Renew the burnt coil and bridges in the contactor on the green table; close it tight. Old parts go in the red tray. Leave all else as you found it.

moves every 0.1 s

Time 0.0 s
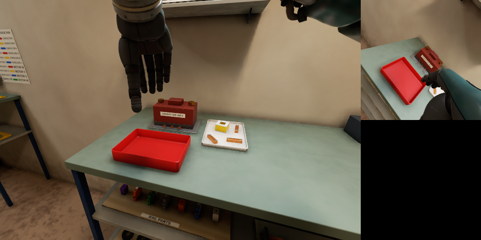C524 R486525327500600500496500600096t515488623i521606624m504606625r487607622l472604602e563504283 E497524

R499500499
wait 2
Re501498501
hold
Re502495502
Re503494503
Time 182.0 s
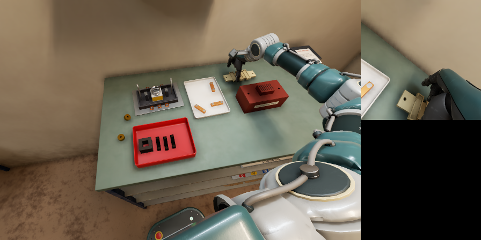C558 R569641404500600499478501598062t515494624i515598626m507544574r490540566l479539559e599579303 E476557

R537508511
R526505507501500499500
R512502502
R503500499
hold
hold
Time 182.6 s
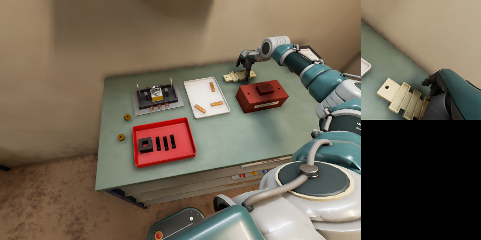C558 R579644407500600500478500598062t515494624i515598626m507544574r490540566l479539559e598580304 E476557

hold
hold
R498499498
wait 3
R499505498500501500500t500505500i500499499
R499511498t500511500i500493499
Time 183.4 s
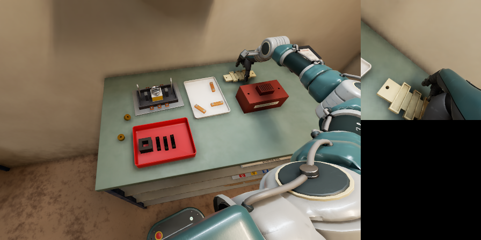C558 R578645407500600500479500598061t515495625i515597626m507544574r490540566l479539559e598580304 E476557

R499513498t500511500i500493499
R500510498t500510500
R499505498t500510500i500494499
Rt500510500i500489500
Rt500509500i500488500
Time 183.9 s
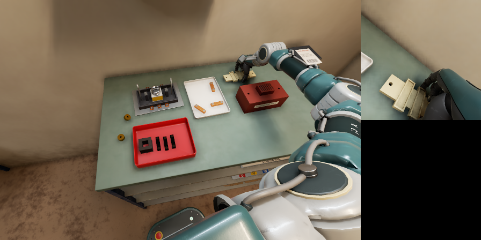C558 R578649407500600500479500598040t515510625i515586625m507544574r490540566l479539559e597582304 E476557

R499499499t501504500i501494501
Rt501515498i501485499m500500497r500500498l500500498
Rt502527496i503474497r500500497l501500497
Rt502528495i503474496m500500497
R499497498t502530494i503471494m500500497r500500497l501501497
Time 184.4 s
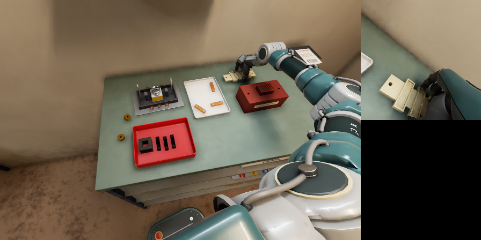C558 R578649407500600500479500598037t515512625i516584626m507544571r490540563l479539557e596582304 E476557

R497489497m500500497r500500497
R493478496m500500497l500500498
R482469493m500500497r500500497l500500498
R469466488
R460468485m500500497r499501497l500501498
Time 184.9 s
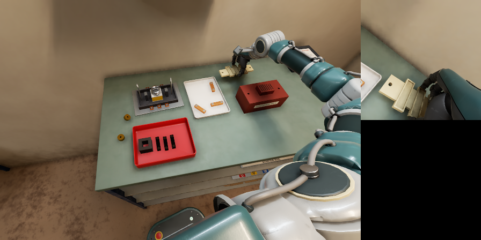C558 R569637404500600500479500598037t514512625i516584625m507544566r491540559l479540553e600578303 E476557

R456472484500499500500
R453476484t503529494i502471495m500500497l500501498e498495504
R452478484
R452479483m500501498r500501499l500501499
R452481482
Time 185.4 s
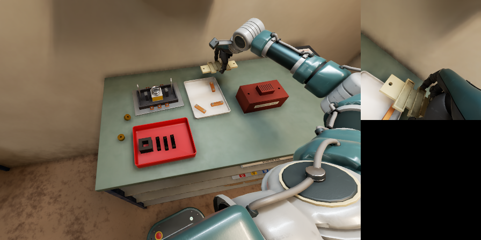C558 R544625396500600500478500598037t515512624i515584625m507544563r490542557l478542551e599576305 E476557

R451482483500499501500
R451484483
R450485482
R450486482
R450487482500499500500
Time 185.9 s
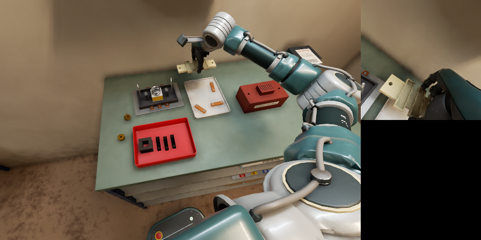C558 R521618389500600500478500598037t515512624i515584625m507545563r490542556l478542551e590580312 E476557

R450489482e472506518
R450490482
R450491482
R449494481500499499500
R450497482
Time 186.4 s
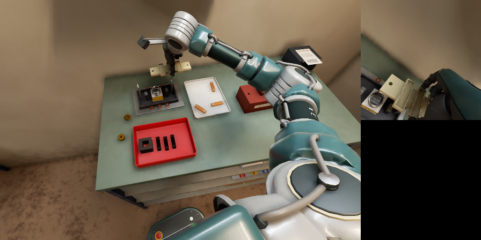C558 R494614380500600500477500597037t515512624i515584625m507545563r490542556l478542551e573584321 E476557

R453504483
R460509485
R474515490e482507503
R488516495
R497510498
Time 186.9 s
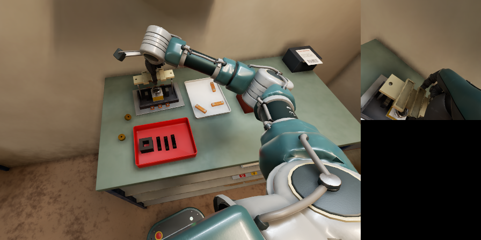C558 R477621375500600500477500597037t515512624i515584625m507545563r490542556l478542551e560589324 E476557

hold
R499499498
R499499498
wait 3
R500499499
hold
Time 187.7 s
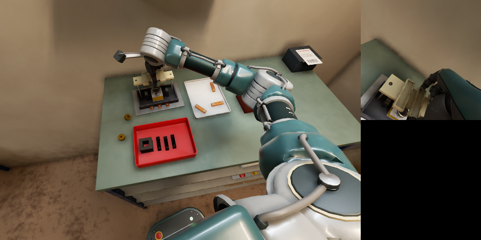C558 R477621375500600500476500597037t515512624i515584625m507545563r490542556l478542551e560589324 E476557

hold
R500499498
hold
R500500498
R501503498500499500500
R501505498
R501507498
R500506498
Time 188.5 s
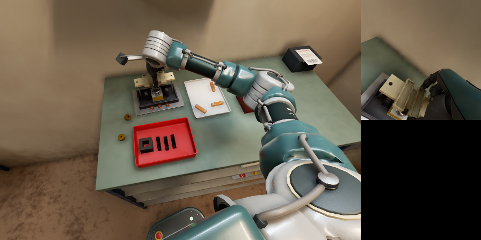C558 R478623374500600500476500597037t515512624i515584625m507545563r490542556l478542551e561590323 E476557

hold
hold
hold
R499503498
R499508499
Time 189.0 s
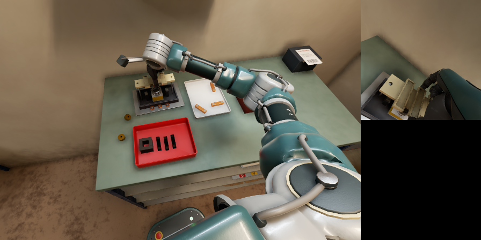C558 R478625374500600500476500597037t515512624i515584625m507545563r490542556l478542551e561591323 E476557

R499514499
R499518499500500501500
R499521498
R500519498
R499511498
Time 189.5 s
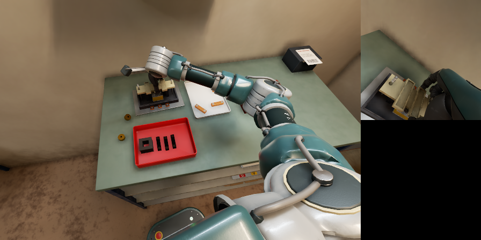C558 R478635374499600500476500597037t515512624i515584625m507545563r490542556l478542551e562595321 E476557

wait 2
R500500499
Rt501522497i502478497r500501499
R500500499500500499500t500508500i500492500r500501500
Rt500499500i500501500r500499500
R499500499500500499500t500499500i500501500r500499500
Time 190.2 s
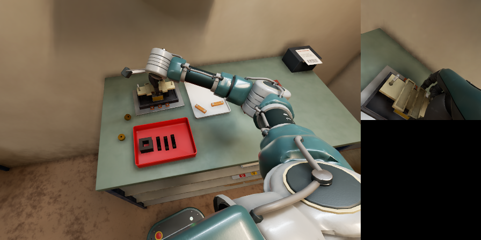C558 R478636374500600500475500597040t515510625i515585625m507545563r490542556l478542551e561595321 E476557

R499499498t500499500i500502500
R500489498t500498500i500502500
R501477498t500494500i500505500m500500502r500500502l500499501
R508466498t500492500i500507500m500499506r500499504l500500503
R517462496t500494500i500504500m500498507l500499504e515481504
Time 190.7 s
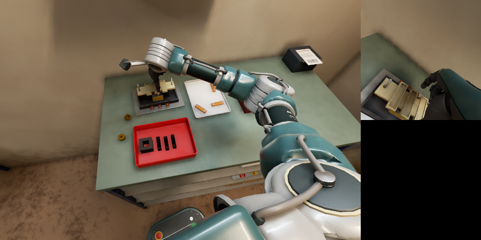C558 R479628374500600500476500597048t515504625i515590625m507544565r490541558l478541552e562592322 E476557

R531469495i500501500m500499507r500499506l501497504
R543482493m500500506l501498505
R550497492r500500504
R551506492t500501500r500500502
R551514492r500500502l500500502
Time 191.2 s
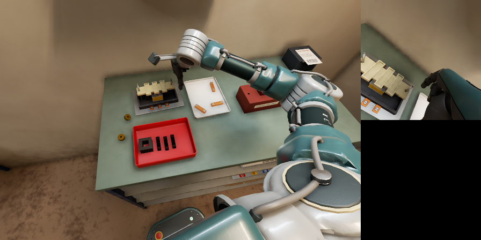C558 R501620371500600500476500597051t515502625i515592625m507544573r490540565l479539558e583585315 E476557

R550517491m500500501
R548520491500501500500
R547522492
R547525493
R546527493
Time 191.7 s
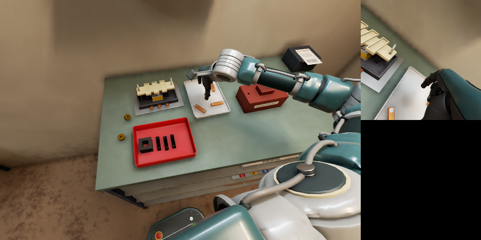C558 R529633367500600500476500597050t515503625i515592625m507544574r490540566l478539560e603576300 E476557

R544528493
R539528493
R529525495
R518519496
R508510498
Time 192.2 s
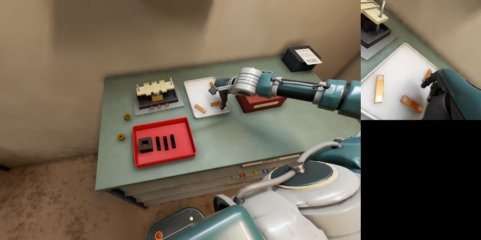C558 R545646365500600500476500597050t515503625i515592625m507544574r490540566l478539560e611568292 E476557

R502503498
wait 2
Rt500502500i500497500
R498499499t500507500i500492500
R497499499t500511500i500488500
Rt500511500i500488500
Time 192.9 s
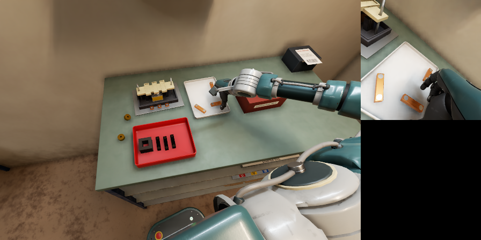C558 R545646365500600500476500597041t515508625i515584625m507544574r490540566l478539560e611568292 E476557

R498499499t500510500i500488500
R498499499t500509500i500488500
Rt500509500i500495500
R499500499t500509500i500494500
R499505499t500502499i500494499
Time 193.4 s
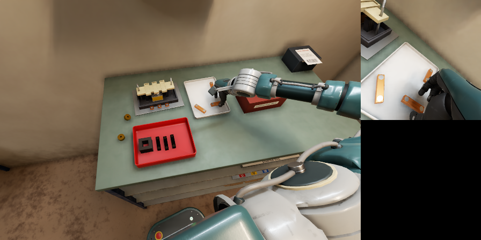C558 R545646365500600500476500597020t515523625i515571626m507544574r490540566l478539560e610568292 E476557

R499510498t501510497i502484496m500500498r500500498l501500498
R500513498t500501500i500499500m499500500r500500501l501500500
R500512499t500510498i501493498m500500499r500500499l500500499
R500507499t499497501i499507502m500500501r500500501l500500501
Rt499499501i499506501m500500501
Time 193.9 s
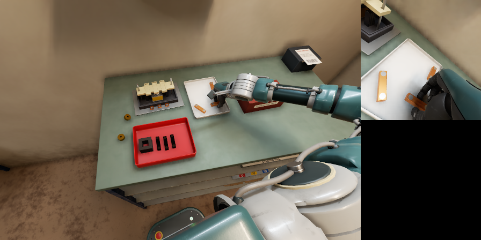C558 R545651365500600500476500597009t515528623i516561624m506543573r490540565l479539559e610571293 E476557

Rt500497502i499507502
Rt500496501i499506501
Rt500500501i500501501
Rt500505500i500497500
hold
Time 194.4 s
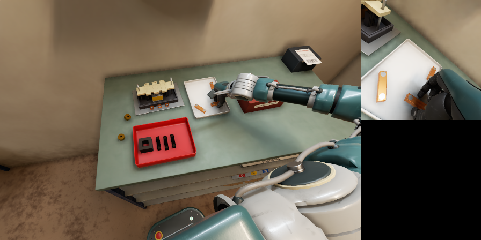C558 R545650365500600500476500597011t515529625i515565625m506544575r490540566l479539560e610571293 E476557

Rt500506500i500496500
Rt500506499i500496500
R499504499t500506499i500496500
Rt500507499i501496500
Rt500501500i501496500
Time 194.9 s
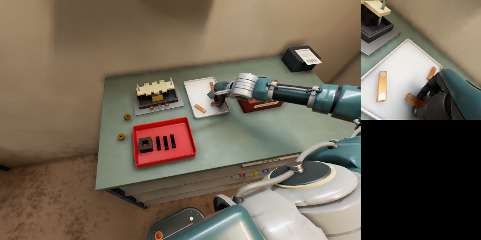C558 R545650365500600500476500597004t515533625i516559625m506544574r490540566l479539560e610571293 E476557

Rt501506498i501496498m500500499l500500499
R500504498500500500500t501512496i502490496m500500497r500500497l500500497
Rt501518494i502485494l501500497
Ri502486495m500500497r500500497
R499502499m500500497r500500497l501501497
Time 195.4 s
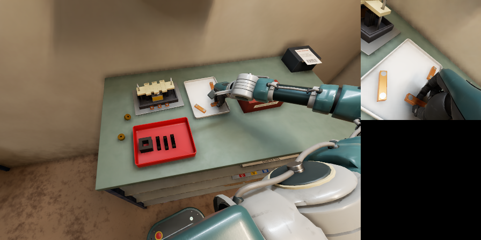C558 R545651365500600500476500597002t515534624i516558625m506544571r490540563l479539557e610571293 E476557

R498493499500501500500t502517494m500500497r500500497
R494481500500503500500m500500497
R483468502501510500500m500500497r500500497l500500498e496498507
R471461502500518500500
R461462503500524499500m500500497r500501497l500500498
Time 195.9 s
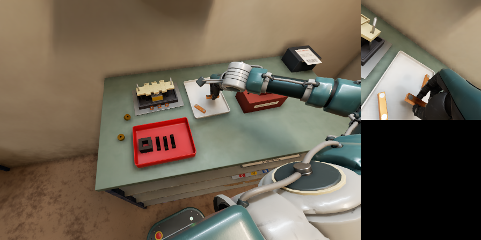C558 R538640366500600500490500600001t515535624i516558625m506544567r490540559l479540553e607571296 E476557

R457467505500528499500
R454471506500530500500t502515495m500500497l500501499
R452473506499532500500
R450476505499533499500m500501498r499501499l500501499
R449479504500532499500e424515537
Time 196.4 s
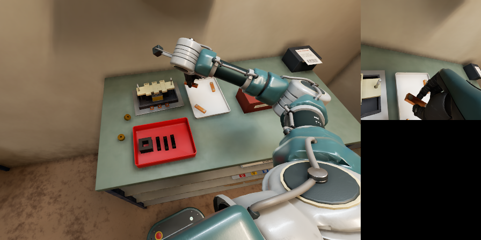C558 R515625369499600500544501590002t515535624i516558625m507544564r490541557l478541552e579590315 E476557

R453484503500528499500e437486535
R461488503500525499500r500502499l500501499e452457534
R466490503500524499500e458447529
R461494504500528500500e446449523
R453498506500532500500e431459515
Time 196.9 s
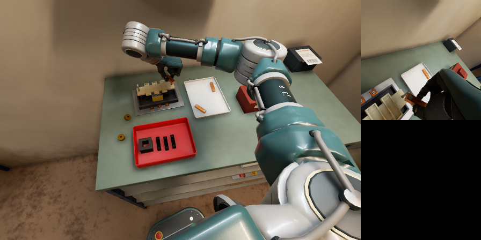C558 R491620372500600500585500552002t515535624i516558625m507545563r490543556l478542551e550572331 E476557

R454507506500530500500e430475506
R462518503500525500500e441490498
R479523501500515500500e462499496
R492522500501506500500e480504497
R500514499e492506499
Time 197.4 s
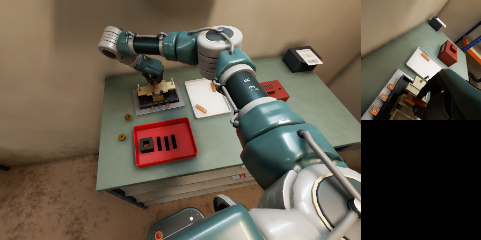C558 R478629374501600500597499524002t515535624i516558625m507545563r490543556l478542550e525565332 E476557

hold
R499499499500500501500
hold
R499500498500500499500
R499501497502502495500e487498498
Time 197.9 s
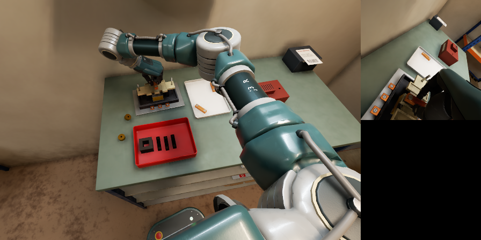C558 R478630374501600500597499523002t515535624i516558625m507545563r490543556l478542550e524566332 E476557

R497502496505504490500e476496495
R496502497507503488500t503516495e471499494
R496503497507501488500
R499503498504500492500
R501502498
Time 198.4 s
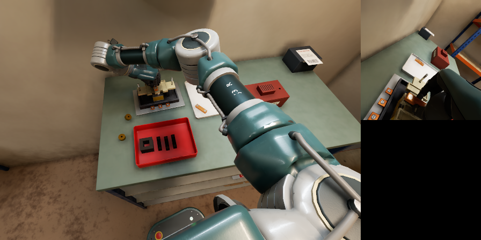C558 R477631374518598509596480519002t516535624i516558625m507545563r490543556l478542550e514566329 E476557

R500501497
R499500496
R499500497498500504500
R501500498495500510500
R502501500494500513500
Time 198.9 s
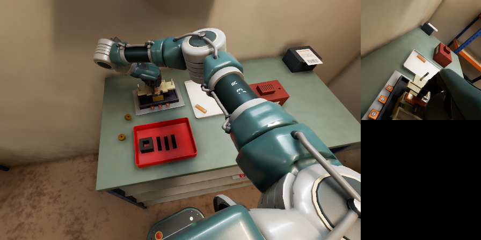C558 R478632374510599504597490520002t516535624i516559625m507545563r490543556l478542550e517566330 E476557

R502501500494500513500
R501501499496500508500
hold
hold
Rt502512496i502488496
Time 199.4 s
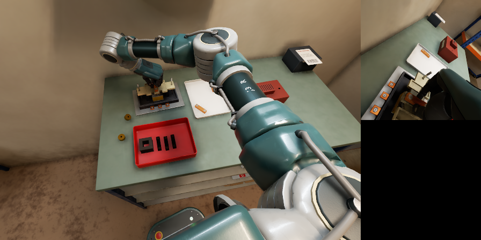C558 R477632374500600500598500520002t515535624i516559625m507545563r490543556l478542550e523566332 E476557

R499501498t501504499i501495499
Rt500499500i500501500
R499499498t500499500
R499491498t500498500i499502500
R501479499500499500500t500498500i499502500e502483502
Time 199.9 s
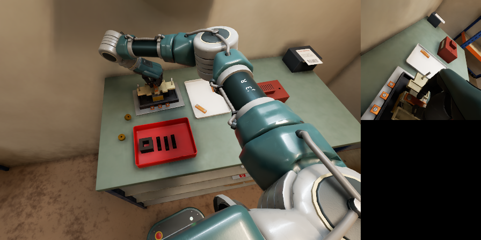C558 R477630374500600500598500520005t515533624i516561625m507545563r490543556l478542550e523566331 E476557

R508468501500495500500t500494500i499505500m500500501r500499501l500500501e512474504
R518465503500489500500t500489500i500510500m500498504r500498504l500498504
R531475507500480500500t500485500i500515500m500499504l501497504
R542488511500473500500t500482500i500518500m500499507r500498506l500499503
R548502512500469500500t500482500i500518500m500500506r500500504l501498503
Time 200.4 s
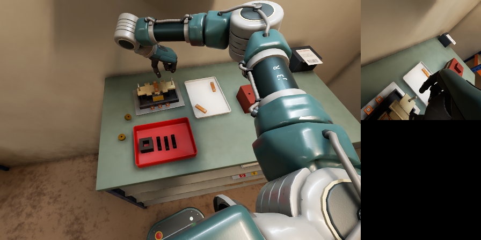C558 R492618378500600499586500551031t515515624i515580626m507543569r490541561l478540555e541554334 E476557

R548510512500468500500m500500506r500500504l501498503e565497492
R547517511501468500500r500500503e563499487
R545520511501469500500l500500502e560503483
R545523510500470500500r500500502e556505479
R545524511500470500500m500500501
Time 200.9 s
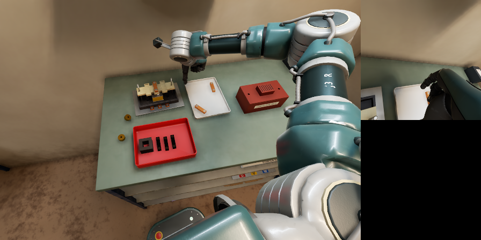C558 R514628383500600499549500587046t515505624i515588625m507544574r490540565l479538558e573555326 E476557

R544526511501470501500r500500501l500501501
R543526511501471501500
R541527510501473500500
R538526510501475500500
R530521507500480500500e515501488
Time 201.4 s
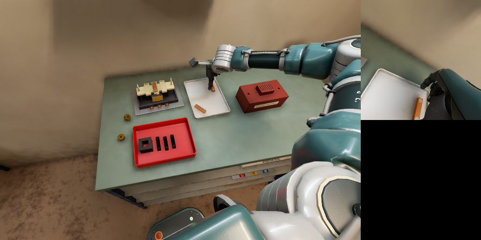C558 R538643390500600500495500600046t515505624i515588625m507544574r490541566l478539559e593559314 E476557

R521514505501486501500
R510506503501493501500
hold
hold
hold
hold
